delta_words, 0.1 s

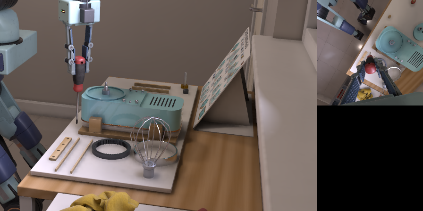R -195 409 1353, -1 100 0, 78 1 62, 31. Base. Camera 1366, 2 35 93, 100 -6 0

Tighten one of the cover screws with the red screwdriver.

R right 13 up 11 away 5 ccw 20 close 9 B500500500
